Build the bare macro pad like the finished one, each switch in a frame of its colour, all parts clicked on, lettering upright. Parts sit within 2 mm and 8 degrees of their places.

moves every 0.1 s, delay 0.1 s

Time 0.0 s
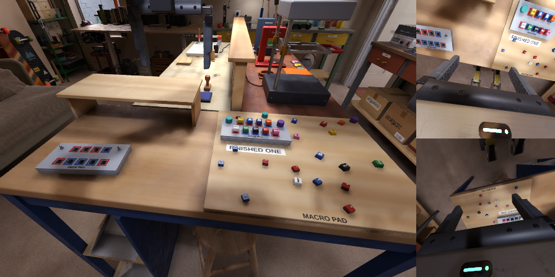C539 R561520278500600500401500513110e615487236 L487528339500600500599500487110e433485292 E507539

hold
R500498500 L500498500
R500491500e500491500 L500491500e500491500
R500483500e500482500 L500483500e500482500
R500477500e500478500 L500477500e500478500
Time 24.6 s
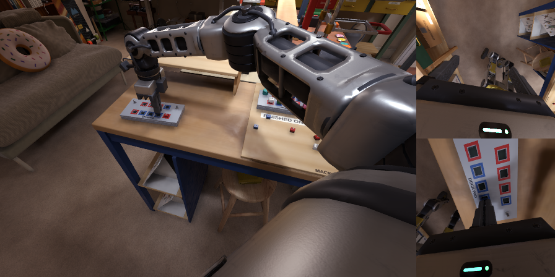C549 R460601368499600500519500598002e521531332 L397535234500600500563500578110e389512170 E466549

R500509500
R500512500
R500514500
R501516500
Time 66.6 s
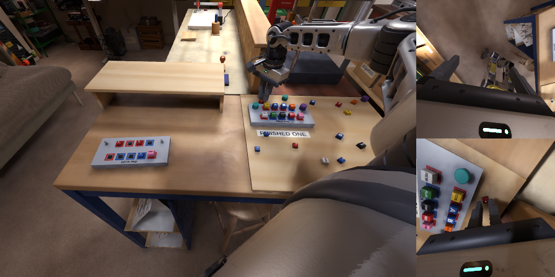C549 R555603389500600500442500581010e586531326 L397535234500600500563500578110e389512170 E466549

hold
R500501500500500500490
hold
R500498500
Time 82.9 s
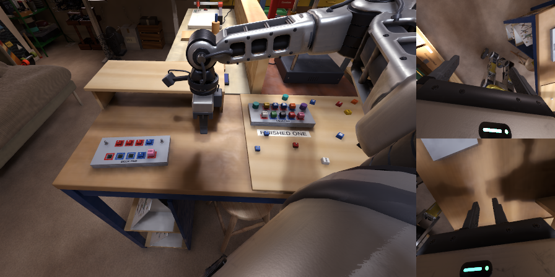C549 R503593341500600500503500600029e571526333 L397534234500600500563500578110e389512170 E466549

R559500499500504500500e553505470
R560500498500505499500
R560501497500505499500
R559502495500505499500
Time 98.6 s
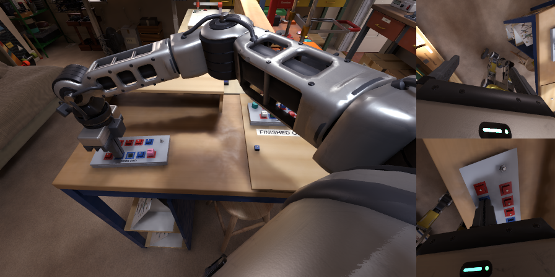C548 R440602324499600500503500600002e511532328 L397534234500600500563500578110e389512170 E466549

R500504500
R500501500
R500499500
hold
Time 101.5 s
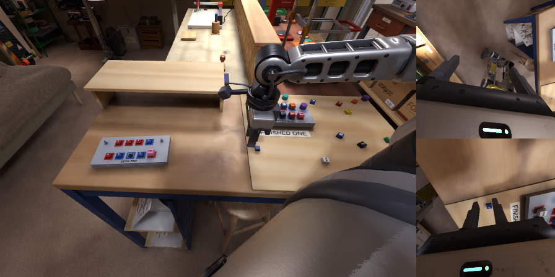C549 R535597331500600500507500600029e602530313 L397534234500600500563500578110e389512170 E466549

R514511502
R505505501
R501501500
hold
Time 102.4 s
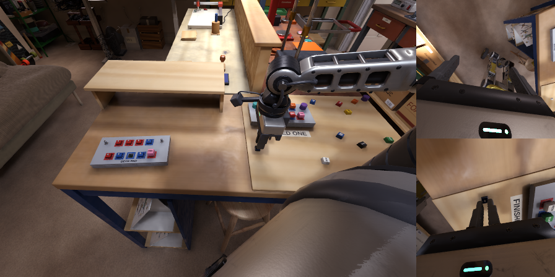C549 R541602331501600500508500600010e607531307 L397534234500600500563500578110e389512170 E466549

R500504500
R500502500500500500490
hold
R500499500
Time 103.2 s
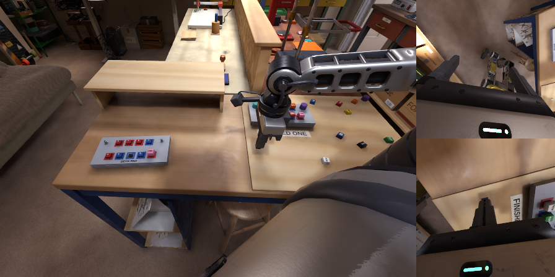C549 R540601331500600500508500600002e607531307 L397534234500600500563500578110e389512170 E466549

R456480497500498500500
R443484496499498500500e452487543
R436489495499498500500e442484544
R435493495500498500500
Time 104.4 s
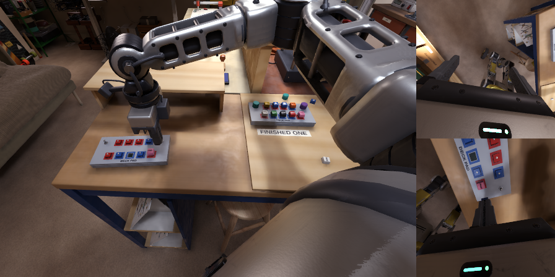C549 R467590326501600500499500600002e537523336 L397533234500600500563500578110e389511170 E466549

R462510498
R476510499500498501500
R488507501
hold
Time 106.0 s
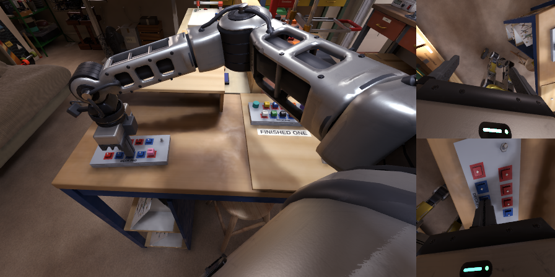C549 R449601324500600500495500600002e519530331 L397533234500600500563500578110e389511170 E466549

R501517500
R501517500
R501515500
R501510500
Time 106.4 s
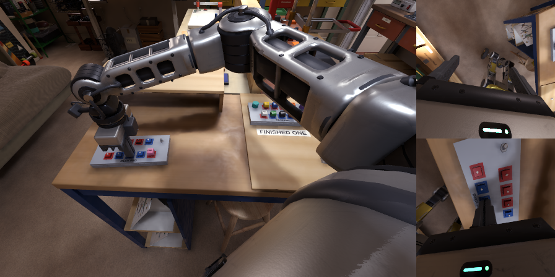C548 R448602325499600501495499600002e518531332 L397533234500600500563500578110e389511171 E466549

R501504500
R501501500
R501499500
hold
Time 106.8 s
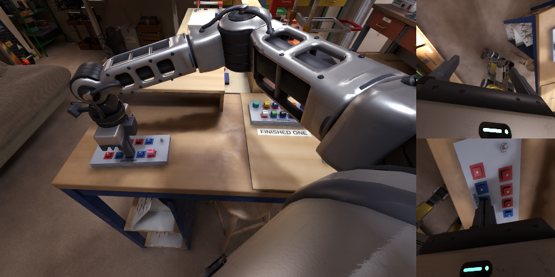C549 R449602324500600500495500600002e519531331 L397533234500600500563500578110e389511170 E466549

hold
R501499500500500500511
hold
hold
hold
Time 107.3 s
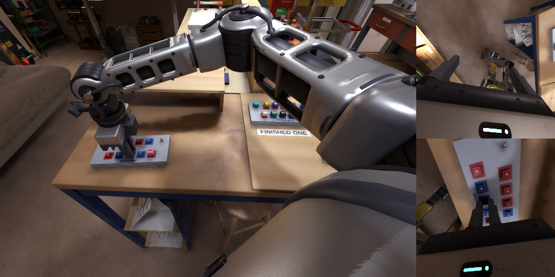C549 R449602324500600500495500600013e519531332 L397533234500600500563500578110e389511170 E466549

R499494500
R500483500
R508479502500500500518
R522484506
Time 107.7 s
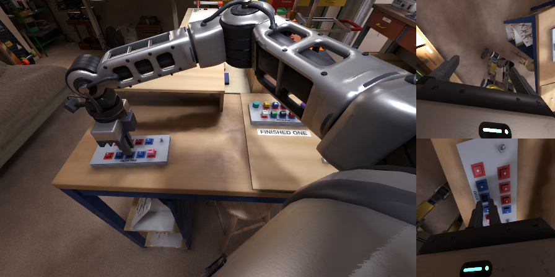C549 R449597324500600500495500600014e519529332 L397533234500600500563500578110e389511170 E466549

R539491511
R552494515
R560496516e557492508
R561498516
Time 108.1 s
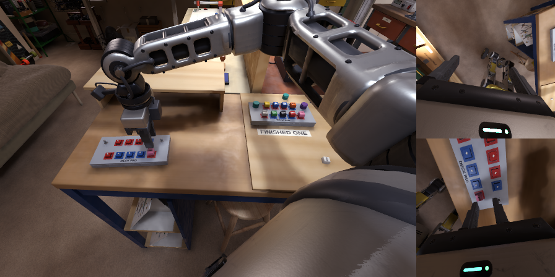C549 R467593329499600500495500600031e535525336 L397533234500600500563500578110e389511170 E466549

R562499516
R562500517500501499500
R562501517
R561500517
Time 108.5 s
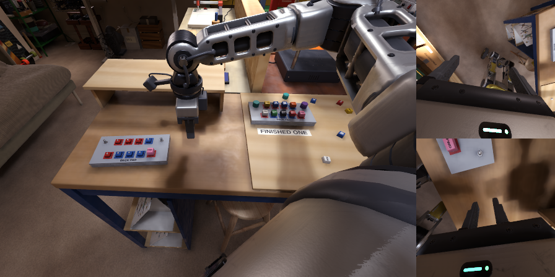C549 R494592336499600500496500600031e562524335 L397533234500600500563500578110e389511170 E466549

R561500517e556502477
R561500517
R561501517
R562501517
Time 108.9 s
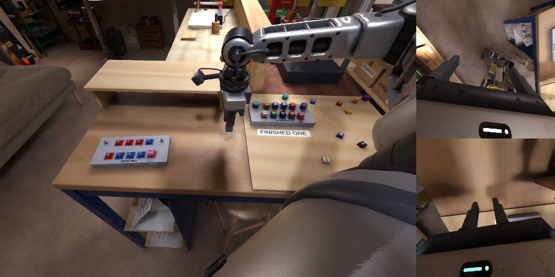C549 R521593343499600500496500600031e587526325 L397534234500600500563500578110e389511170 E466549

R562500517
R561500517500501499500
R561500517
R561500517
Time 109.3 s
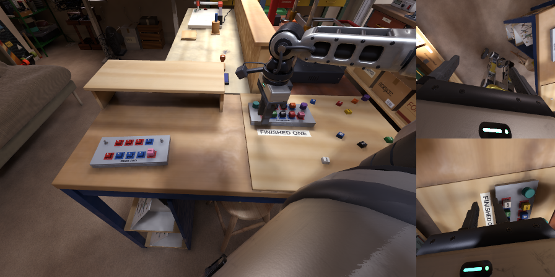C549 R548593350500600500497500600031e604530310 L397534234500600500563500578110e389511170 E466549

R562500516
R561500516500500500500e513506476
R561500517e510509480
R561500517
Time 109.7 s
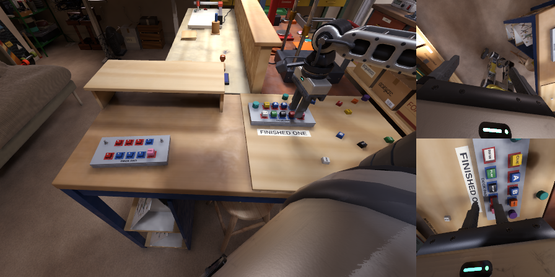C549 R574593357499600500497500600031e613533297 L397534234500600500563500578110e389511170 E466549

R561501517500501499500
R561501517
R561503517
R560505517
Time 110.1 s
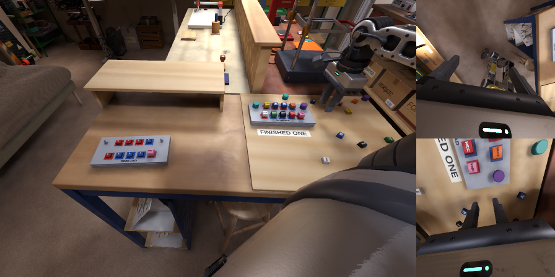C549 R601593364499600500498500600031e615534293 L397534234500600500563500578110e389511170 E466549

R557507517
R552511516
R541513513
R527514509
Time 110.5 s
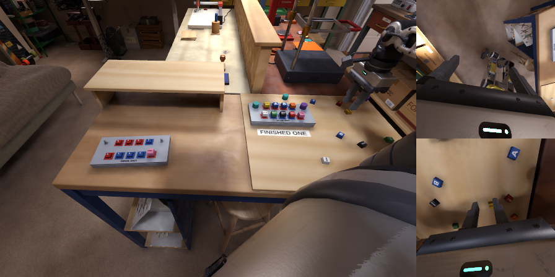C549 R625597370499600500498500600031e611532299 L397534234500600500563500578110e389511170 E466549

R514511506
R505505503
hold
hold
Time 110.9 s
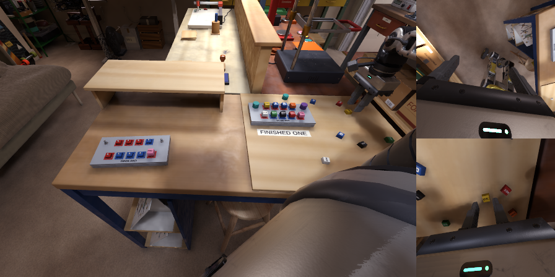C549 R631601372500600500498500600031e608532305 L397534234500600500563500578110e389511170 E466549

R498510501
R497519502
R497517502
R498509501
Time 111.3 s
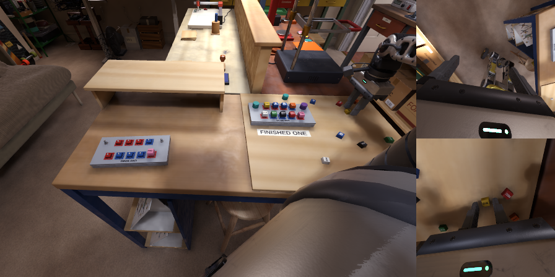C549 R630606373500600500498500600031e607532307 L397534234500600500563500578110e389511170 E466549

R500504500
R500501500500500500476
hold
hold
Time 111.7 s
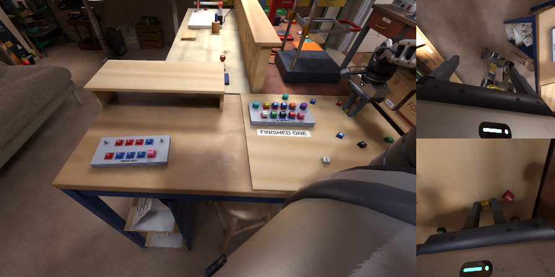C549 R630607373500600500498500600017e606532308 L397534234500600500563500578110e389511170 E466549

hold
R500499500
R500491500
R498483500500501500500
R488478497500504500500
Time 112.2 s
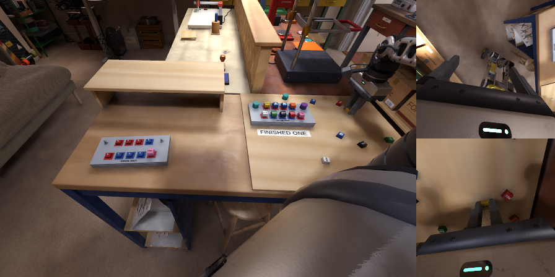C549 R630604373500600500498500600017e606532307 L397534234500600500563500578110e389511170 E466549

R476477495500507500500
R460480492500511500500e512505479
R447484490500513500500e510507482
R440489489500514500500e507504487
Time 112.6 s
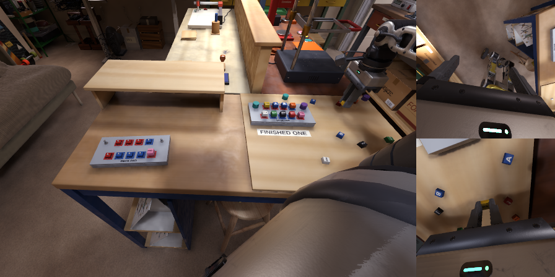C549 R617595370501600500511499599017e611532300 L397534234500600500563500578110e389511170 E466549

R438493488500514501500e503501494
R438498488499514501500e499500501
R437499488499514501500e496500507
R437500488499514501500e494497512
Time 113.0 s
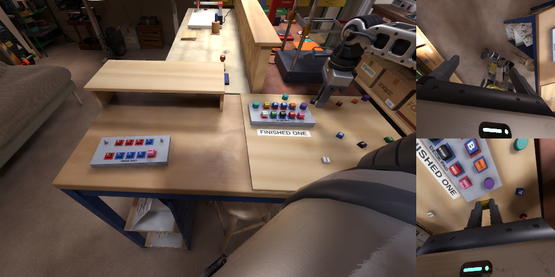C549 R590593366501600501531499595017e613534296 L397534234500600500563500578110e389511170 E466549

R437501488500514501500
R437501488500514501500
R438501488499514501500
R439500488499514501500
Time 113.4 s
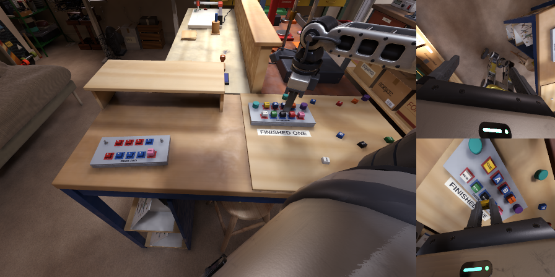C549 R563593361501600501550499587017e609532303 L397534234500600500563500578110e389511170 E466549

R439500488500514501500
R438500488500515500500
R438500488500515500500e466491531
R439500489500514501500e461491531
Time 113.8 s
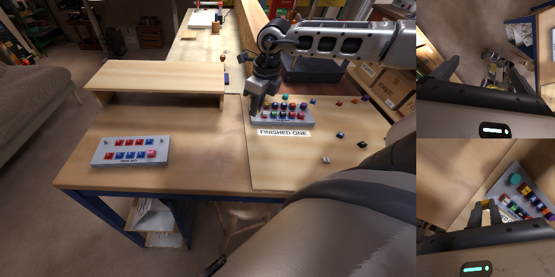C549 R536593356501600500567499574017e599529316 L397534234500600500563500578110e389511170 E466549

R439500489500514501500e457491529
R439501488500514501500e452491527
R439500488500514500500e451494523
R438499488500514500500e446496520
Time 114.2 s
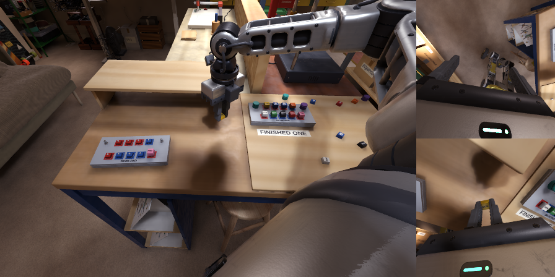C549 R510593351500600500581500559017e580525329 L397534234500600500563500578110e389511170 E466549

R439500488500514500500
R439500489500514501500
R439500488500514501500
R438500488501514501500
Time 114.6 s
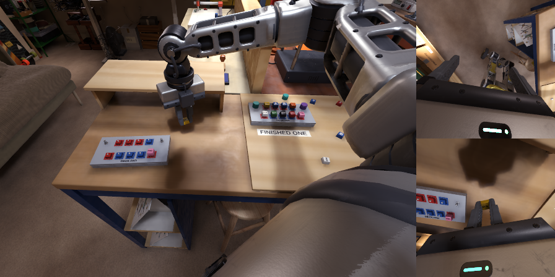C549 R483593346500600500591500541017e556524336 L397534234500600500563500578110e389511170 E466549

R438501488501514501500
R439502489500514500500
R440504489500514500500
R444506489500513501500
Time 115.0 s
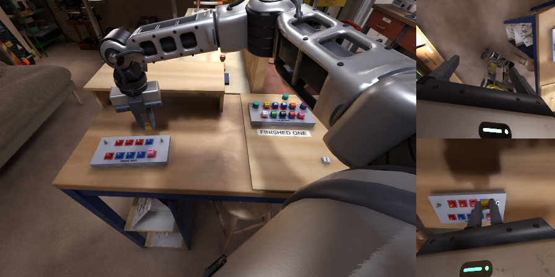C549 R456594341501600500598499520017e530525335 L397534234500600500563500578110e389511170 E466549

R451508491501511501500
R464509494501508501500
R477510496500506501500
R489506499
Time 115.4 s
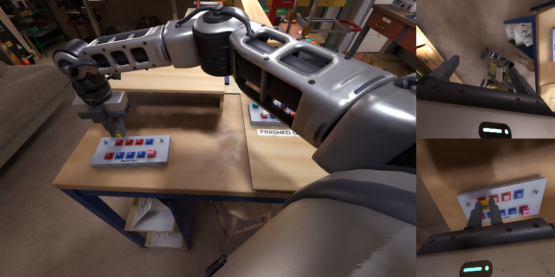C549 R437597337500600500600500505017e509530326 L397534234500600500563500578110e389511170 E466549

hold
R500500501501500500500
R501500501
hold
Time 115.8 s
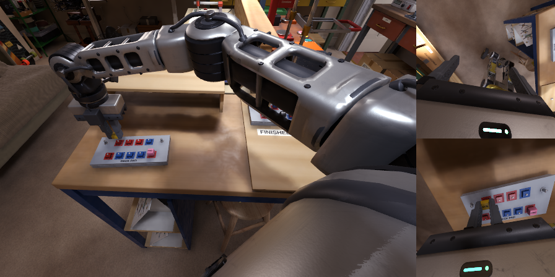C549 R435598337500600501600500503017e506531324 L397534234500600500563500578110e389511170 E466549

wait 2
R501501498499500500500
R502502495
R502504496
R501506499500499500500
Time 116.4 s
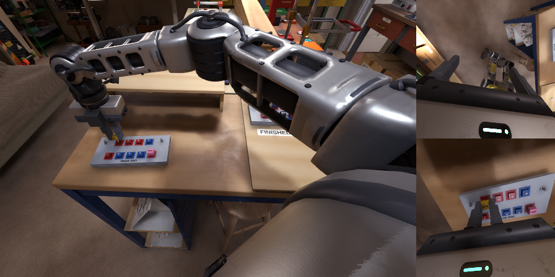C549 R436599336500600500600500503017e506531325 L397534234500600500563500578110e389511170 E466549

R500508500
R499508500
R500510500
R500512500
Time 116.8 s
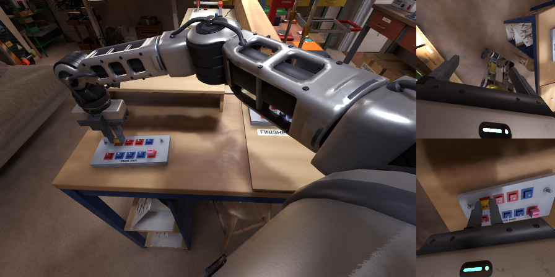C549 R436602336500600500600500504017e506533325 L397534234500600500563500578110e389511170 E466549

R501514500
R501517500
hold
hold
R501512501
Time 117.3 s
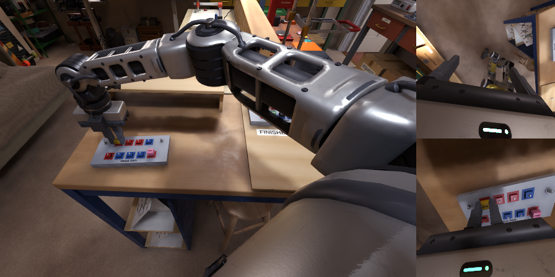C548 R435602336499600500600501504017e505533325 L397534234500600500563500578110e389512171 E466549

R501508501
R501505501
R500503501
hold
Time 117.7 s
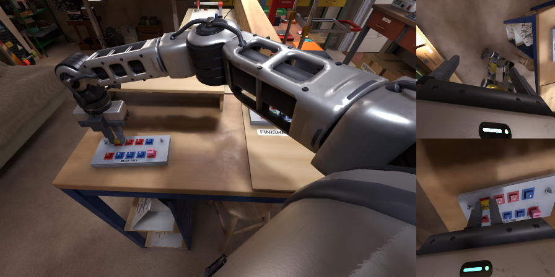C549 R436602336499600500600501504017e506533325 L397534234500600500563500578110e389511170 E466549

R500502501
hold
hold
R500501501
R500499501
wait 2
R500499501500500500510
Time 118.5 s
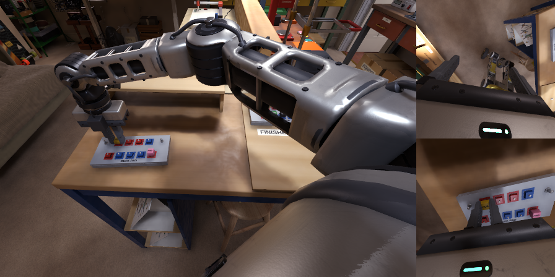C549 R436602335500600499600500504017e506533325 L397534234500600500563500578110e389511170 E466549

R500499501500500500509
R500498500
R500489499
R503479500500501500505
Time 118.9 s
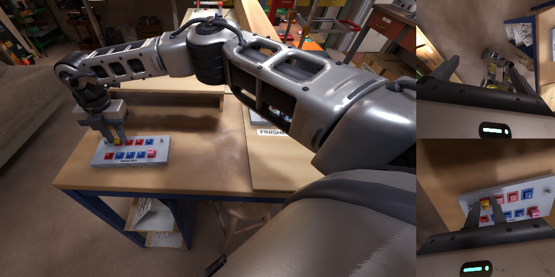C549 R436601336500600499600500504026e506533325 L397534234500600500563500578110e389511170 E466549

R514477502500506500500e514480509
R528481505500512500500e529481516
R546488509500517499500
R559494511500520500500
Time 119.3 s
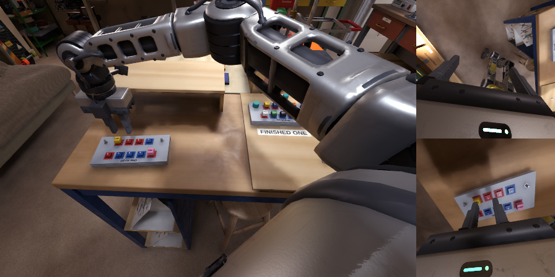C549 R445592337500600500600500492031e513526329 L397534234500600500563500578110e389512170 E466549

R564499512499522500500
R565500513499522499500
R565500513500522499500
R565500513500523499500
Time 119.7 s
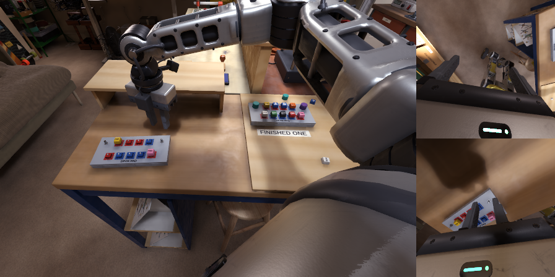C549 R472591342500600500592500461031e539523336 L397534234500600500563500578110e389511170 E466549

R565501515500523500500
R564501516499522500500
R564501516499522499500e555502485
R563500517500522499500e551500481
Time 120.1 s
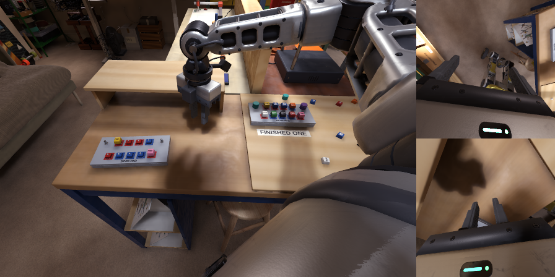C549 R500592349499600500573500432031e567523334 L397534234500600500563500578110e389511170 E466549

R563500518500522499500
R563500519500522499500
R563500521500522499500
R562500522500522500500
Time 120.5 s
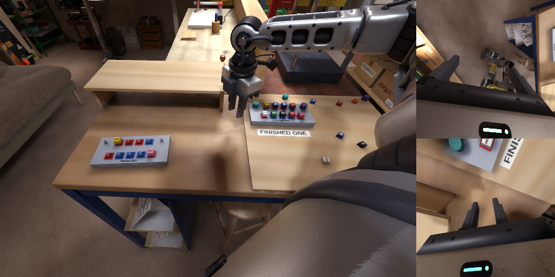C549 R528591356500600500547500412031e588525324 L397534234500600500563500578110e389511170 E466549

R561500523500522500500
R561500523500522499500
R561500524500522499500
R561501525500522499500
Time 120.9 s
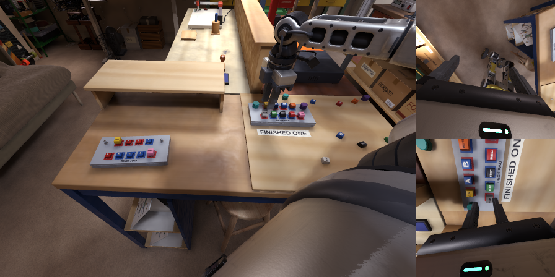C549 R554591366500600499515499401031e601529313 L397534234500600500563500578110e389511170 E466549

R560500526500522499500
R559500527500522499500
R559500527501522499500
R558502527501521500500
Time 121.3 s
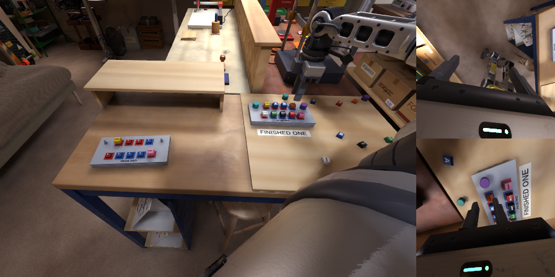C549 R581591377500600499482499402031e605530310 L397534234500600500563500578110e389511170 E466549

R552509525500520500500
R543516522500518499500
R528520515501514499500e483499516 Le500500501
R514520509501509499500
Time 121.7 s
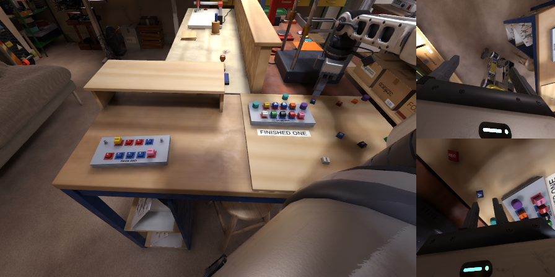C549 R602596386500600499454499411031e600530315 L397534234500600500563500578110e389511170 E466549

R505511505501504499500
hold
hold
hold
R498511500
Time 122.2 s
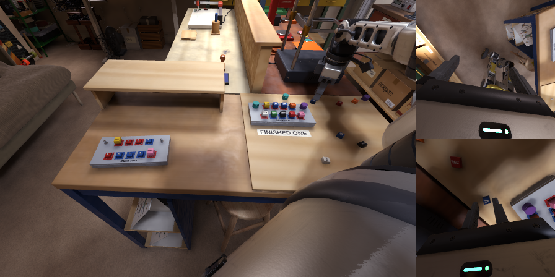C549 R604600388500600500449500414031e596530318 L397534234500600500563500578110e389511170 E466549

R496520500
R497518500
R499510500501500501500
hold
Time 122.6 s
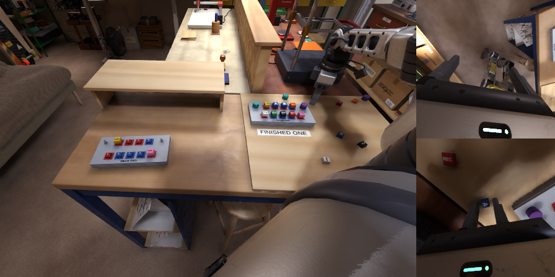C549 R603606388500600499449500414031e595531319 L397534234500600500563500578110e389511170 E466549

R500501500500500500477
hold
hold
hold
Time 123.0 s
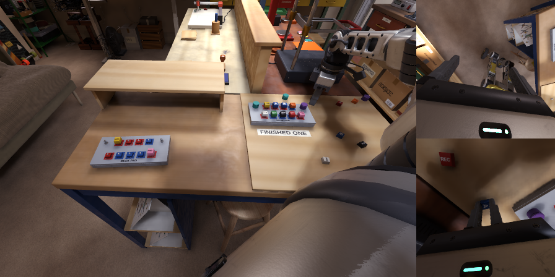C549 R603607388500600500449500414017e595532319 L397534234500600500563500578110e389511170 E466549

R500499500
R500492500
R499482500500499500500
R496475498500492500500
R489473495500484500500
